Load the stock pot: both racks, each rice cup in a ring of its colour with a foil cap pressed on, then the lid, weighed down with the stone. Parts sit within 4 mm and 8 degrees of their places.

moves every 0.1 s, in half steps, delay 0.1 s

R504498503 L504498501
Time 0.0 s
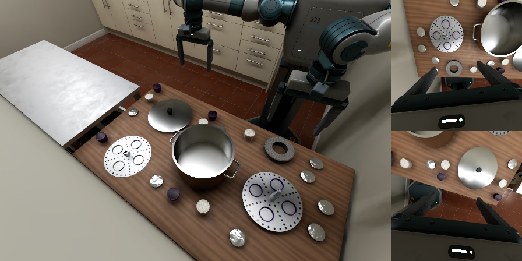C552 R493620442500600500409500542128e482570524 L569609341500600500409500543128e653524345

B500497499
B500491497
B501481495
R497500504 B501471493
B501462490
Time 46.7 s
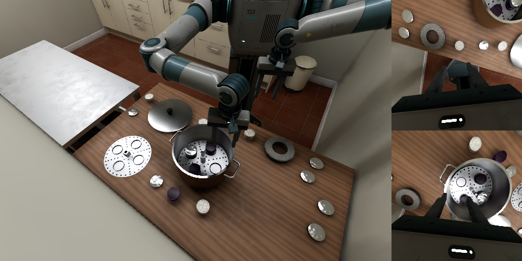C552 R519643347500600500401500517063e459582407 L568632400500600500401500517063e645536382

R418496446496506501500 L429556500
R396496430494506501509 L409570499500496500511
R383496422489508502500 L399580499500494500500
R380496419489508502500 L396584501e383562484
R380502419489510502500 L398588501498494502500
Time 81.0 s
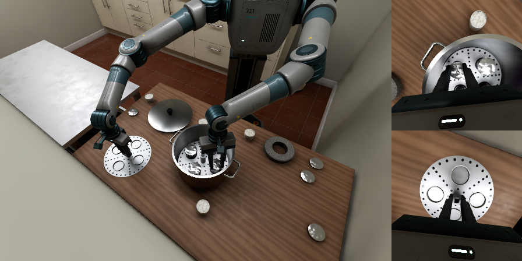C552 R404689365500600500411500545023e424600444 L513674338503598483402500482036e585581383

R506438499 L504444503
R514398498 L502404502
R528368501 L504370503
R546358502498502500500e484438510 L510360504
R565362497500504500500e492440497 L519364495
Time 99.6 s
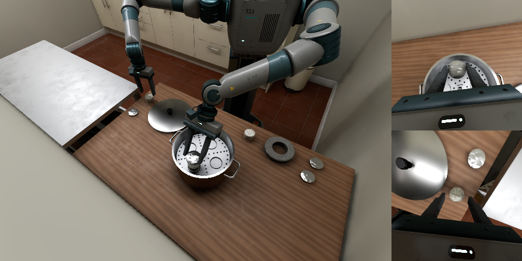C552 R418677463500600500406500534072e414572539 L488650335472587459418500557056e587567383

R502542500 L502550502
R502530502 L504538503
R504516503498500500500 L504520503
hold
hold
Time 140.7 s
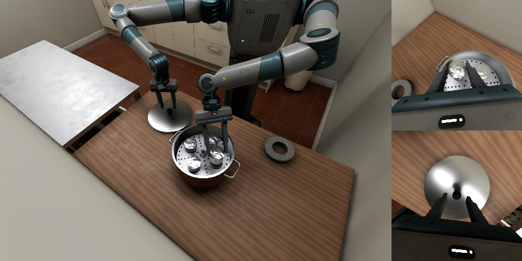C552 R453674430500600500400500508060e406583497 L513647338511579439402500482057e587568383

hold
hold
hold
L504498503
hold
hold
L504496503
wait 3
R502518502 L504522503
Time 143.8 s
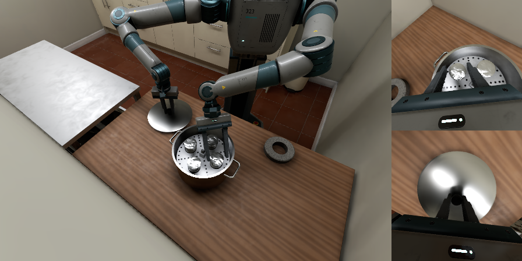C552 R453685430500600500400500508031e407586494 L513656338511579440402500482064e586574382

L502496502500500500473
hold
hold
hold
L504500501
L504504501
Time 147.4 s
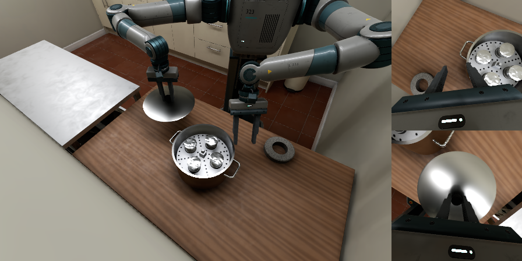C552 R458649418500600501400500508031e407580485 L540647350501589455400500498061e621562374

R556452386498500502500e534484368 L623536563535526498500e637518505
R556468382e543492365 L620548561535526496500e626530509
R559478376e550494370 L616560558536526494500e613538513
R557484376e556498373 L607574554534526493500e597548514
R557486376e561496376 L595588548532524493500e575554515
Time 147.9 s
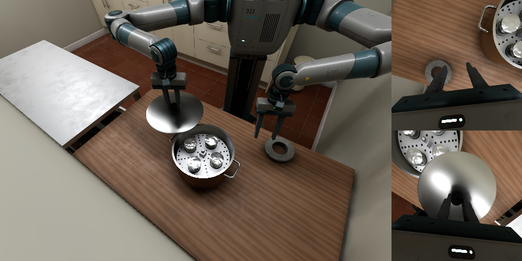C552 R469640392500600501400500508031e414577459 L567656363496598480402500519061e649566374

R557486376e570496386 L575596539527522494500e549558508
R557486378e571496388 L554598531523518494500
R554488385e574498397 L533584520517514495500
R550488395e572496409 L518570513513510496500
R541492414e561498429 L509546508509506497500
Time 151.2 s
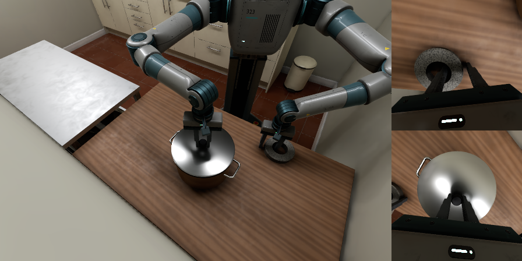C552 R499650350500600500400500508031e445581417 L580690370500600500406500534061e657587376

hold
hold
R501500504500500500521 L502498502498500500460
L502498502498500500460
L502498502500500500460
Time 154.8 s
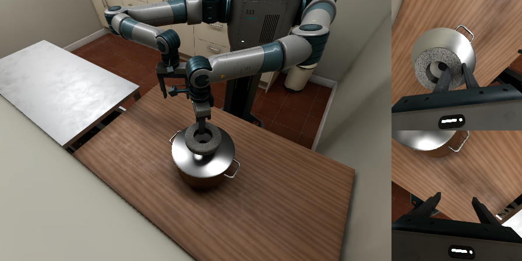C552 R469643416500600500400500508100e409578475 L496639363500600501482499598035e579567387

hold
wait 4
L504490501
hold
hold
L506510503
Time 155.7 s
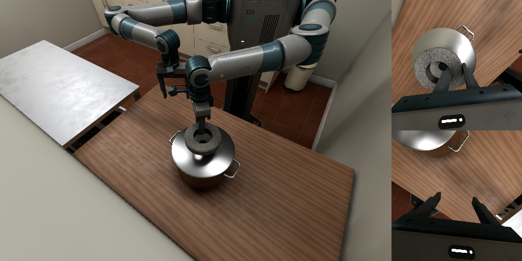C552 R469644416500600500400500508100e409578476 L496639363500600500482500598035e579566387

L506530503
L506548503
L504552501
L504546503
L502538502
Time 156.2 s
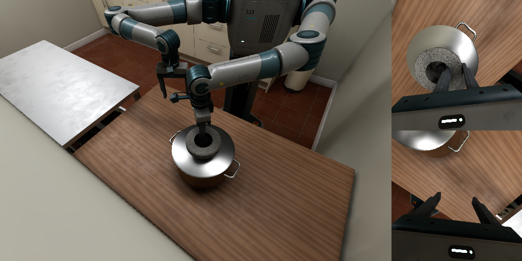C552 R469644416500600500400500508100e409578476 L497647363500600500482500598035e579571386

L504528503
L504524503498500500510e487514506
L504514503500500500508
hold
hold
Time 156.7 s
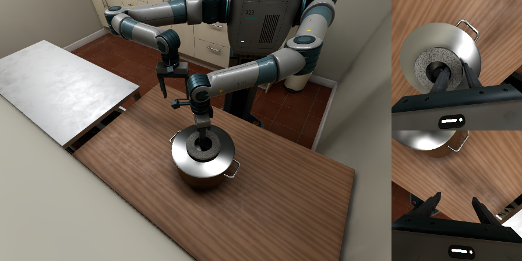C552 R469643417500600500400500508100e409578476 L497653363500600501482499598043e579575386

hold
hold
hold
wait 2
L504468503
L504438503
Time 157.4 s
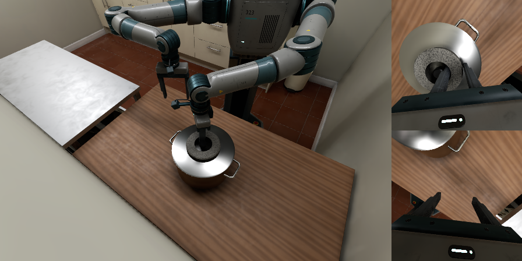C552 R469644416500600500400500508100e409578475 L497654363500600500482500598043e578575387

L509402510
L516388525e521434495
L539404555e552434482
L561430585500500500540e571440473
L577460608500500500540e586456470
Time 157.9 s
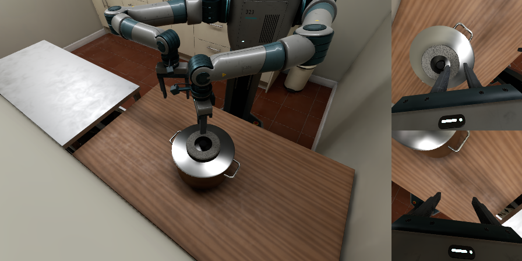C552 R469643416500600500400500508100e409578475 L499637366500600500482500598043e583565385

L585476620500500500540e582466473
L587488624502500500516e577470478
L587494624
L581498619
L577500610502500498500
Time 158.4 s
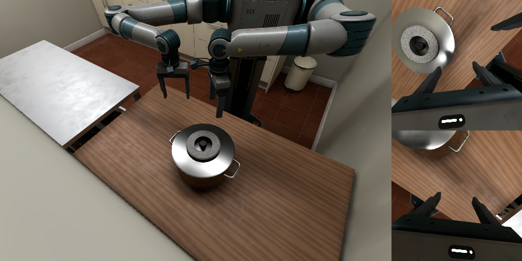C552 R469644416500600500400500508100e409578476 L515632389499600499482501598099e600556379

L564500592
L551500571
L533500546
hold
hold
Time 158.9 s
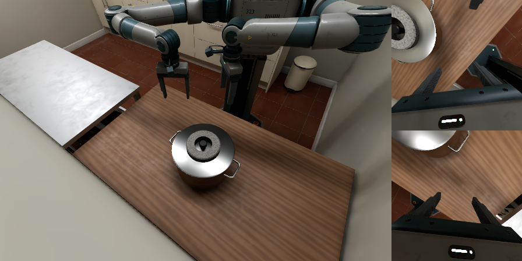C552 R469643417500600500400500508100e409578476 L527632406500600499482501598099e607553378

hold
hold
hold
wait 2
L501500504
hold
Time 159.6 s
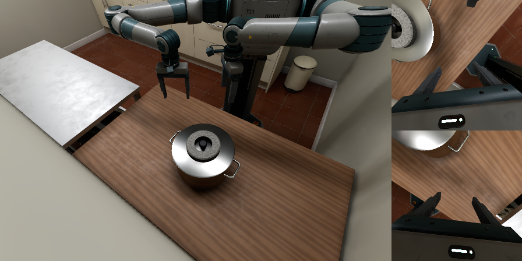C552 R469643416500600500400500508100e409578476 L528632407500600500482500598099e607553378

hold
L502498502
hold
hold
hold
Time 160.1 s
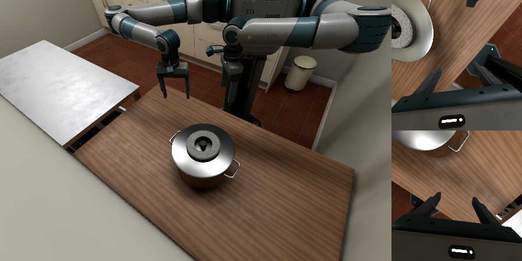C552 R469643416500600500400500508100e409578476 L528632407500600500482500598099e607553378

hold
hold
hold
hold
hold
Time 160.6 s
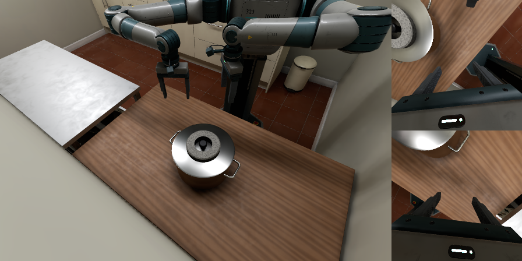C552 R469643416500600500400500508100e409578476 L528632407500600500482500598099e607553378

done
